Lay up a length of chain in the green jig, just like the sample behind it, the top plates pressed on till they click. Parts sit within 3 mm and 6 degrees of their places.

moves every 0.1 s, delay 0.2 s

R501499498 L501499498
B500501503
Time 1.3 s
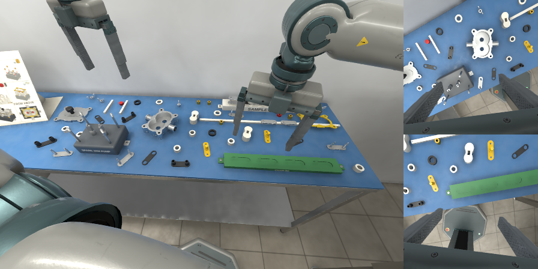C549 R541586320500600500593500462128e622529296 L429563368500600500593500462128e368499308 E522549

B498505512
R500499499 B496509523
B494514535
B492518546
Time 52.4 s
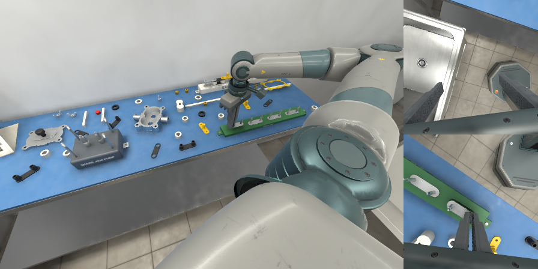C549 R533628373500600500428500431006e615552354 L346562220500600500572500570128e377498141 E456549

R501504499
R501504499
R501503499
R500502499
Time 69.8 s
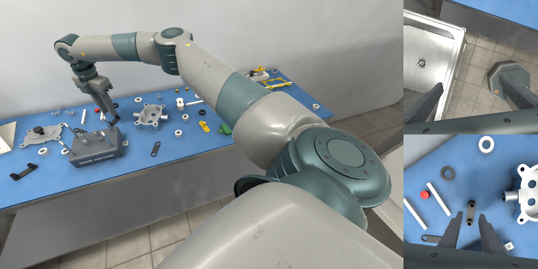C549 R401620384501600500594499465036e484547367 L347559220500600500572500570128e379497141 E456549

R502509498500499500500
R502517497
R501522498
R501524498
R501522499
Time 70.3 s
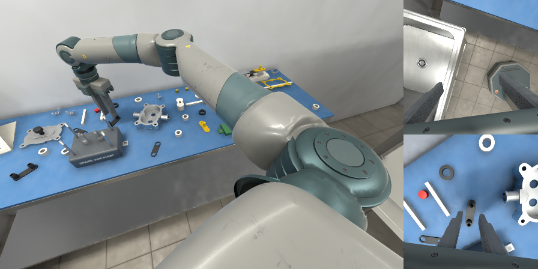C549 R401624384501600500594499466036e484550367 L347559220500600500572500570128e379497141 E456549

R502517499
R502512500
hold
hold
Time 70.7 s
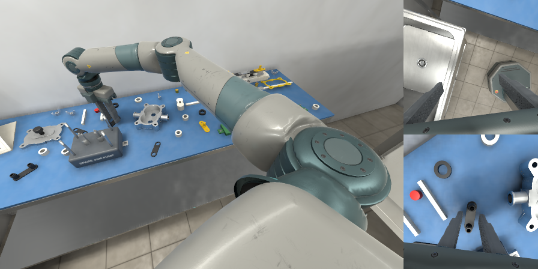C549 R401632383501600500594499466036e484553367 L347559220500600500572500570128e379497141 E456549

hold
hold
R502499499500499501463
hold
hold
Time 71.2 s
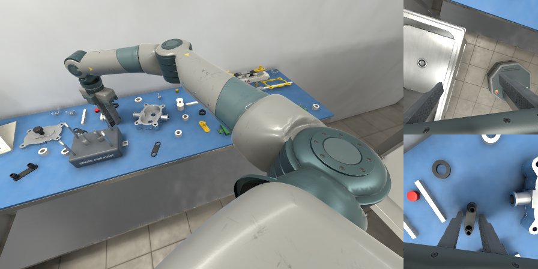C549 R401632384501600500594499466036e484554367 L347559220500600500572500570128e379497141 E456549

R501499500500500500500
hold
hold
R502498500
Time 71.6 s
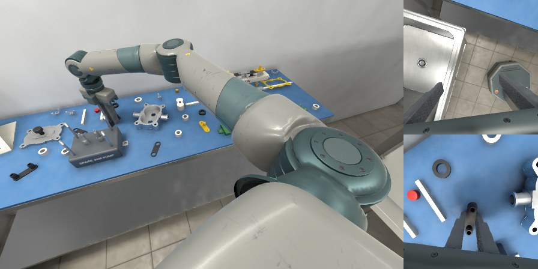C549 R401632383500600500594500467021e484554367 L347559220500600500572500570128e379497141 E456549

R502494500
R503485500
R503473500
R513463500500502500500
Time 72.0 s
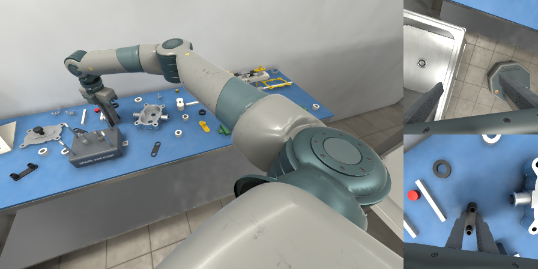C549 R401630383500600500594500467021e484553367 L347559220500600500572500570128e379497141 E456549

R529456500500504500500
R549460500500507500500
R565469501499510500500
R577482501499511500500
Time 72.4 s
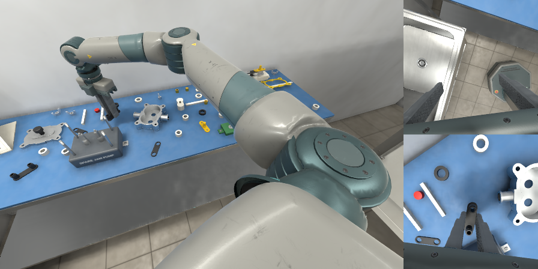C549 R408618384500600501593500463021e493545372 L347559220500600500572500570128e379497141 E456549

R583491501499512499500
R585496501499512499500
R585499501499513499500e578496514
R585500501499513499500
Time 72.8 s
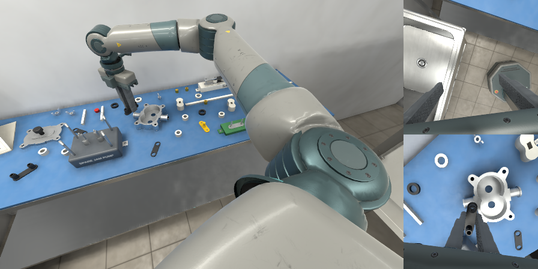C549 R437613384500600501587501450021e519542381 L347559220500600500572500570128e378497140 E456549

R585500500499513500500
R586500500499513500500
R586500501499513499500
R585500501499512499500
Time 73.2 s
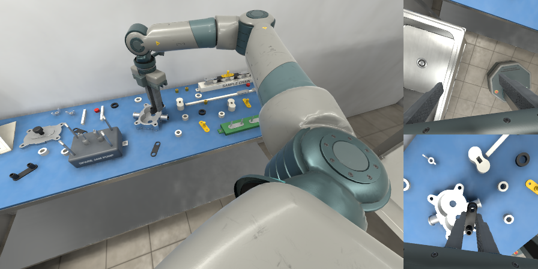C549 R464613385499600501578501438021e547542383 L347559220500600500572500570128e378497141 E456549

R585500501499512499500
R585500500499512499500
R585499500500513499500
R584499500500513499500
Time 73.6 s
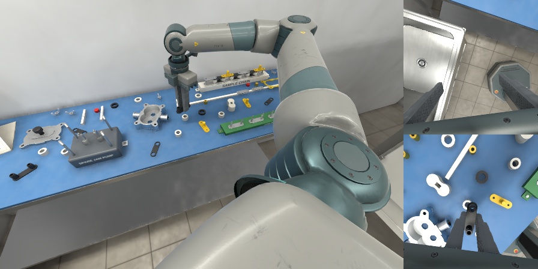C549 R489613385500600500570500429021e574544378 L347559220500600500572500570128e378497141 E456549

R584499501500513499500
R584499501500512499500
R583499501500512500500
R583499500500512500500
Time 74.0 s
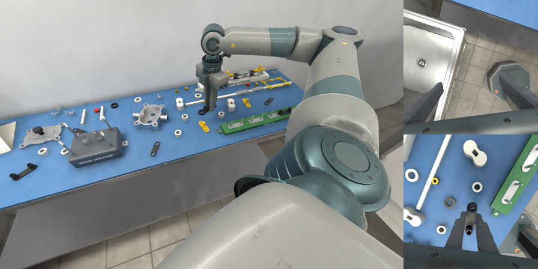C549 R520613386500600500557500418021e599548366 L346559220500600500572500570128e378496141 E456549

R584499500500512500500
R583499500500512499500e552514445
R583499500500512499500e546517445
R579500500500512499500e539516448
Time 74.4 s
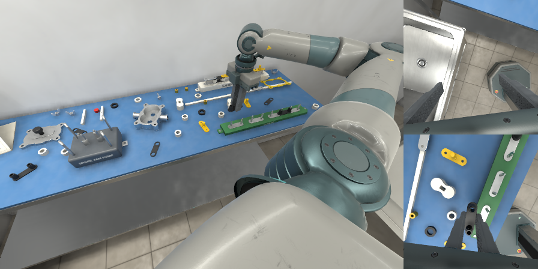C549 R544613386499600500547501412021e620552348 L346559220500600500572500570128e378496141 E456549

R573500500500511499500e532512453
R560503500500509499500e524509462
R543506499500507499500
R526509499
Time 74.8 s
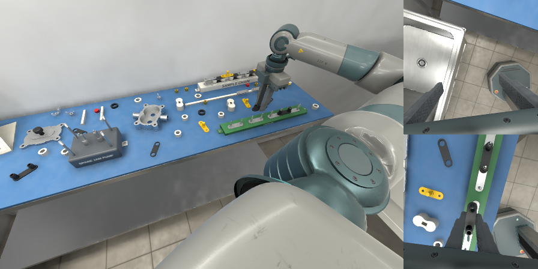C549 R570613387500600500534500406021e632556332 L346558220500600500572500570128e377496141 E456549

R513509499
R505507500
hold
hold
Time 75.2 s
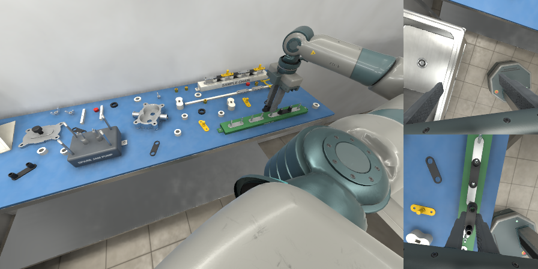C549 R575615387500600500532500405021e635556327 L346557220500600500572500570128e378496142 E456549

hold
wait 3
R499499498
R498499498
hold
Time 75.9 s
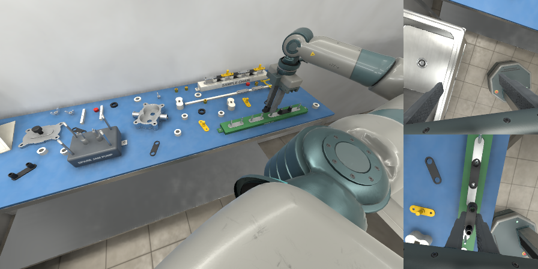C549 R575616387500600500532500405021e635556327 L346557220500600500572500570128e378496142 E456549

hold
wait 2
R501499500
R501500502
R501501503
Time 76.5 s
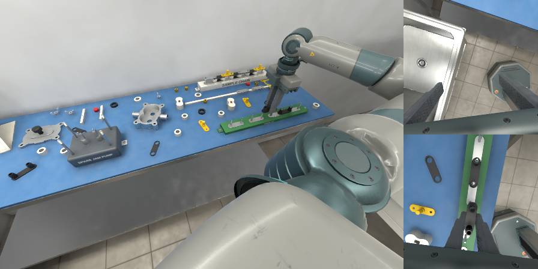C549 R575616387500600500532500405021e635556327 L346557220500600500572500570128e378496142 E456549

R501504502
R501505500
R501506499
R500506499
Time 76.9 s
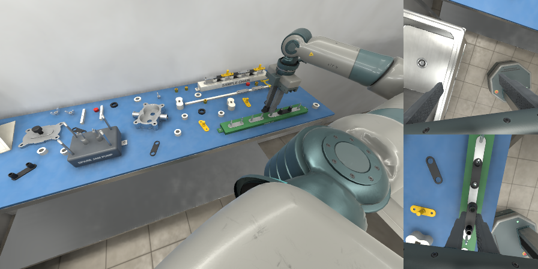C549 R575617388500600500532500405021e635556328 L346557220500600500572500570128e378496142 E456549

R500507499
R500507499
R500507499
R500506499
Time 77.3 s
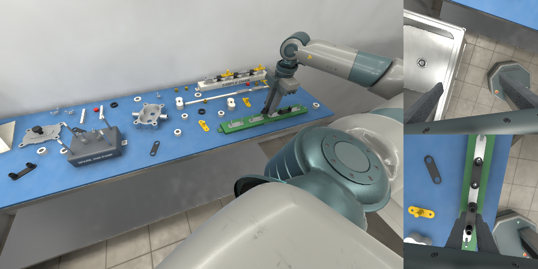C549 R575620387500600500532500405021e635556328 L346557220500600500572500570128e378496142 E456549

R500506499
R501506499
R501506499
R501507499
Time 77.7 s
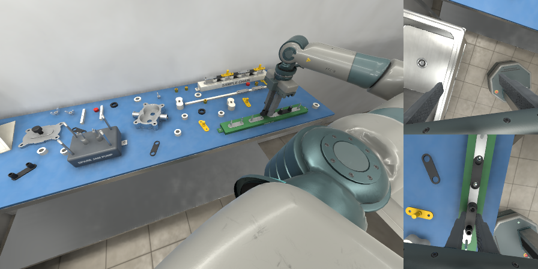C549 R575622387500600500532500405021e635556328 L346557220500600500572500570128e378496142 E456549

R500507499
R500507499
R500506499
R501506499
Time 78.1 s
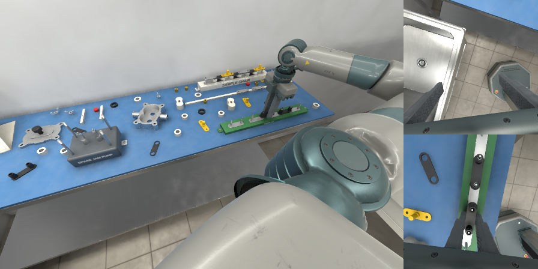C549 R575625388500600500532500405021e635556328 L346557220500600500572500570128e378496142 E456549

R500505499
hold
R500501499
hold
